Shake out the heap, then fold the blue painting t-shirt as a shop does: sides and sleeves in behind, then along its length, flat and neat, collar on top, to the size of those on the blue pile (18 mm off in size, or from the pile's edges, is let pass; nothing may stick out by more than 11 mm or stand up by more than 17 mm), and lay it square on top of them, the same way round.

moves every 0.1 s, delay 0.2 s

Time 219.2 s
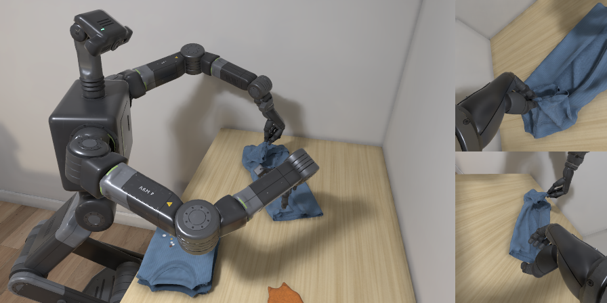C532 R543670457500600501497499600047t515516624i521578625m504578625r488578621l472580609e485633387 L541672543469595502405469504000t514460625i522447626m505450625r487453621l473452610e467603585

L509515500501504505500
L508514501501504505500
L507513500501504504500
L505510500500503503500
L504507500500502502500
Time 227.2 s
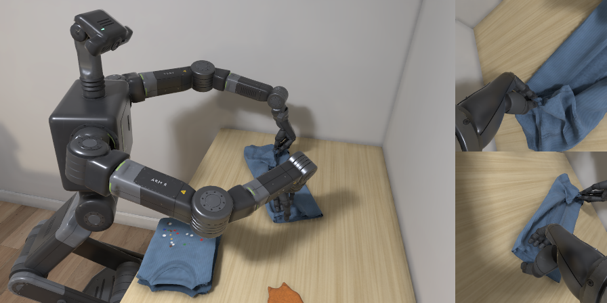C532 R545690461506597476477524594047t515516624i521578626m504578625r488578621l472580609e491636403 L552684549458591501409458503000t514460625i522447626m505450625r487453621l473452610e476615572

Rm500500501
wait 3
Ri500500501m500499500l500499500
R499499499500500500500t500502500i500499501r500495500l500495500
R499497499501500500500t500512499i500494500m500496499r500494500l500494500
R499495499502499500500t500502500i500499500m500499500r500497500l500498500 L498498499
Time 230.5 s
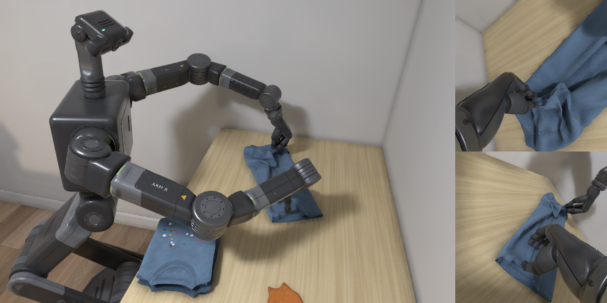C532 R546689471507600501469501595041t515519625i521575625m504575625r488575621l472578609e490641405 L548682547465594501406465503000t514460625i522447626m505450625r487453621l473452610e472610579

hold
hold
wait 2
R499500500
R499501500
R499502500
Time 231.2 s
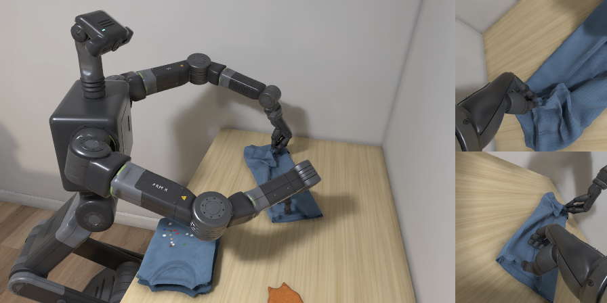C532 R547690471506600502469500595041t515519625i521575625m504575625r488575621l472578609e490642405 L548682547466594501406466503000t514460625i522447626m505450625r487453621l473452610e472610580

R499502500
R499502500
R499502499
R499502499
Rt500500499
Ri500501500
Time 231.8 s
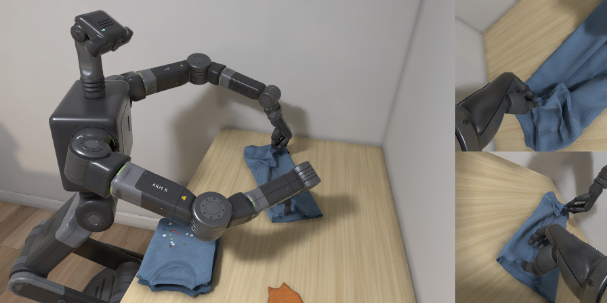C532 R546691471507600502469500595041t515518625i521575625m504575625r488575621l472578609e490642406 L548682547466594501406466503000t514460625i522447626m505450625r487453621l473452610e472610580

Rm500501501
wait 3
Rt500504501i500496501m500495500r500495500l500494500
R499502500
R499502500500500500500i500495500m500494500r500495500l500494500
Rt500505500i500493500m500494500r500495500l500495500
Rt500506500i500493500m500494500r500495500l500495500
Rt500506500i500493500m500494500r500495500l501495500
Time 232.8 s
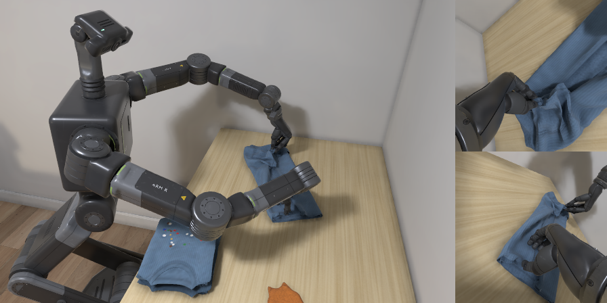C532 R546691471507600502469500595035t515521625i521572626m504570626r488570621l472572609e490642406 L548682547466594501406466503000t514460625i522447626m505450625r487453621l473452610e472610580

Rt500507499i500492499m500494499r500495500l501495500
Rt500507499i500491499m500494499r500495500l500495500
R499502498t501506500m500495500r500495500l500495500
R499502498t501505500i500493499m500496500r500495500l500495500
Rt501505500i500494500m500495500r500495500l500495500
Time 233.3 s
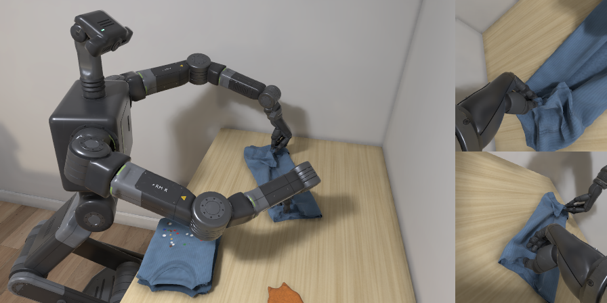C532 R547691471507600502469500595019t514528624i521563626m504560625r488562621l473563609e490642406 L548682547466594501406466503000t514460625i522447626m505450625r487453621l473452610e472610580

Rt500507500i500494500m500495500r500495500l500495500
Ri500493500m500495500r500495500l500495500
R499503498t500508499i500492499m500494500r500495500l500495500
Rt501504499i500491498m500494500r500495500l500495500
R499503498i500495499m500493499r500495500l500495500
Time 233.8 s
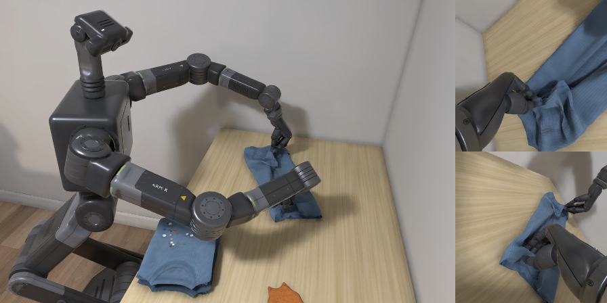C532 R547691471507600502469500595009t514532626i521556627m504554626r488554622l472555609e490642406 L548682547466594501406466503000t514460625i522447626m505450625r487453621l473452610e472610580

Rt502519494i499489496m500495497r500496500
Rt504534487i498483493m501492495
Rt506544478i497478489m501490493
R499502498i497478489m501489493
Rm502488493
